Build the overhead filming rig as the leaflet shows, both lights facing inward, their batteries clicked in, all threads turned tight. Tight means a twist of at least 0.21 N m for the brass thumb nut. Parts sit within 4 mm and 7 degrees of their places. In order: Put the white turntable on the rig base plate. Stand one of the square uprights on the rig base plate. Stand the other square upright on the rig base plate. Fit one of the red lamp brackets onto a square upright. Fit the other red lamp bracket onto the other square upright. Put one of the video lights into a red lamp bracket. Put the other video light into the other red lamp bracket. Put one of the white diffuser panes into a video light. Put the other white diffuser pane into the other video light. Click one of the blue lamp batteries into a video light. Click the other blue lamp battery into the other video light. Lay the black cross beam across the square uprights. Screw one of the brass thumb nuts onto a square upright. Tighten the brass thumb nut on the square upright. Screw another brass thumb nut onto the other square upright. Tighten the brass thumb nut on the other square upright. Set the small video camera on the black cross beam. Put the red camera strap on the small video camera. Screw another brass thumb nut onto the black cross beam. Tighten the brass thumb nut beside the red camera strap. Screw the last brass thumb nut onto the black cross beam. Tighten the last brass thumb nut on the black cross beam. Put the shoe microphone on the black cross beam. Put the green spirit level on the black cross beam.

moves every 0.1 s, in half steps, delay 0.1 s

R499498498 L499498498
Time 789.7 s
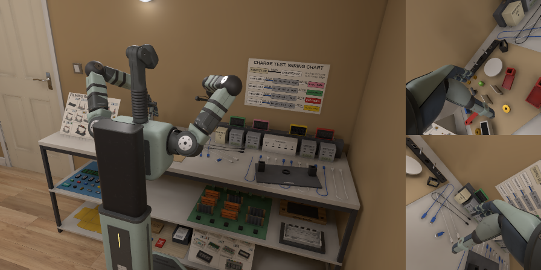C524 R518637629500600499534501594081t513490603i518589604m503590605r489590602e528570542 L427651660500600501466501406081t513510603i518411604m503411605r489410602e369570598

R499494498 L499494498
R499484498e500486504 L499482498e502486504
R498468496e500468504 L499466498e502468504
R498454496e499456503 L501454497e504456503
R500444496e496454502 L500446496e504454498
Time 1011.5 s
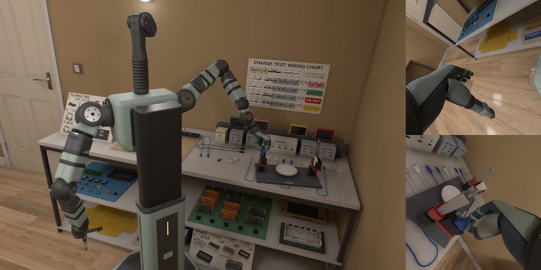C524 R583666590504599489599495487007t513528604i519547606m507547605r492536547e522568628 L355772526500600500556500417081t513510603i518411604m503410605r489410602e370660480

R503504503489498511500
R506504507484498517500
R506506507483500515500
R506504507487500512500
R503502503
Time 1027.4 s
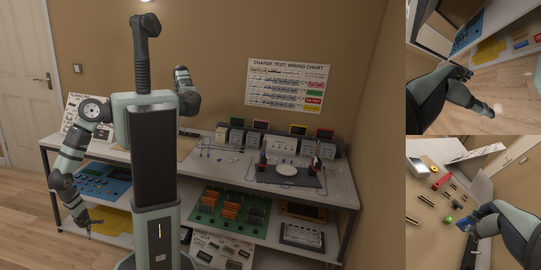C524 R437674701500600500415500553007t513530604i520549605m505549605r492536547e473579640 L355772547500600500534500406081t513510603i518411604m503410605r489410602e359660499

B500499429
B499499435
B499500444
B500500455
B500500468
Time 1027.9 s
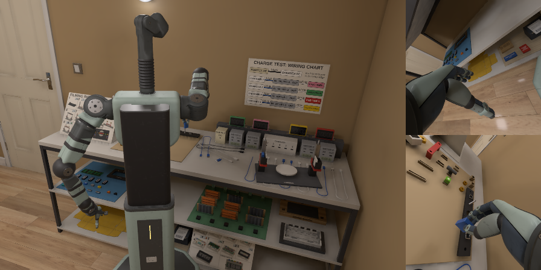C524 R479674696500600500431500572007t513530604i520549605m505549605r492536547e499579628 L361772568500600500510500401081t513510603i518411604m503410605r489410602e353660520

B500500482
hold
hold
hold
hold
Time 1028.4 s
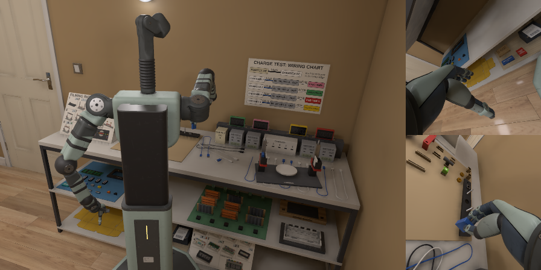C524 R489674694500600500436500576007t513530604i520549605m505549605r492536547e504580625 L363772573500600500504500400081t513510603i518411604m503410605r489410602e352660526

hold
R519496482500506500500
R540492463500512500500
R564488442503518500500
R583488427503524500500i497489496
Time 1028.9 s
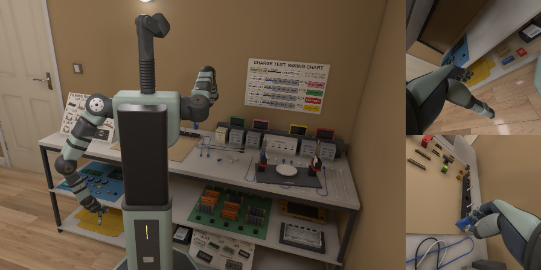C524 R494673689500600500440500580007t513530604i520549605m505549605r492536547e506576623 L363772573500600500504500400081t513510603i518411604m503410605r489410602e352660526

R597488421501530499500
R600488421500534500500
R600488424500534500500
R603490424501534499500
R602490425501536499500
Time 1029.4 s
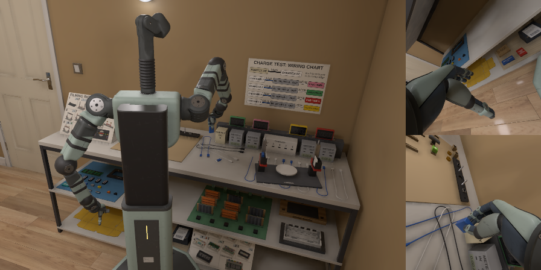C524 R519670669501600502465499594007t513530604i519549605m505549605r492536547e517563615 L363772573500600500504500400081t513510603i518411604m503410605r489410602e352660526

R603490424501538499500
R603488424501538499500
R603488427501538499500
R603488429501538499500
R605488428500540497500
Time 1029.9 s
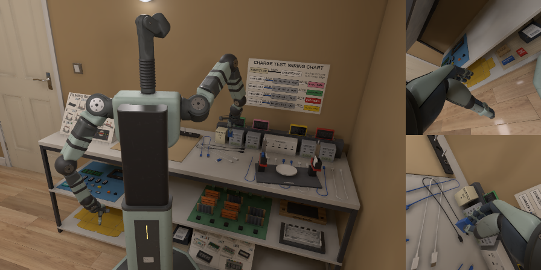C524 R547667649503600503499497600007t513530604i519549605m505549605r492536547e530557604 L363772573500600500504500400081t513510603i518411604m503410605r489410602e352660526

R603486427500540497500
R602486428500542497500
R603484429501544496500
R605482428501544496500t501518493i499489496
R603482429500544497500
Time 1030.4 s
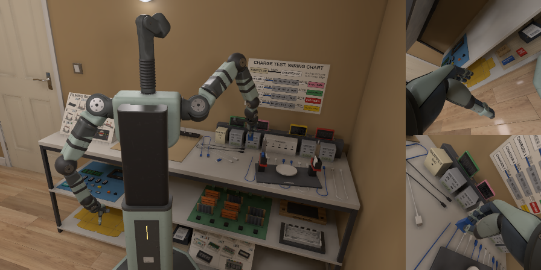C524 R575664631507600502537496593007t513530604i519549605m505549605r492536547e538555593 L363772573500600500504500400081t513510603i518411604m503410605r489410602e352660526

R603480429500546497500
R603478429500548497500
R602476431500550497500
R602474431498550496500
R602474431498552496500
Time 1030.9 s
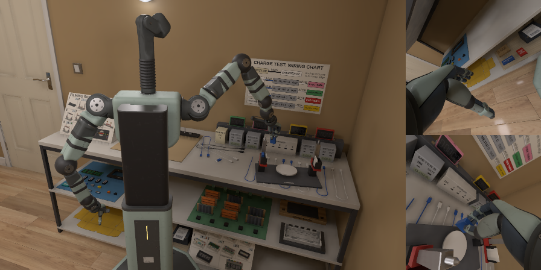C524 R605658610509600497576495565007t512530604i519549605m505549605r492536547e543555587 L363772573500600500504500400081t513510603i518411604m503410605r489410602e352660526

R602474431498554496500
R603474432498556496500
R603478432498558496500
R605484434498558496500
R602496439497558497500
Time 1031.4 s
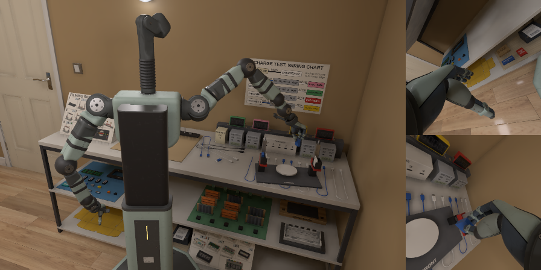C524 R631652594509599492597493524007t512530604i519549605m505549605r492536547e548559585 L363772573500600500504500400081t513510603i518411604m503410605r489410602e352660526

R597510448497554497500
R579526461497540497500
R558536475497524497500
R539534484499510499500
R525530491
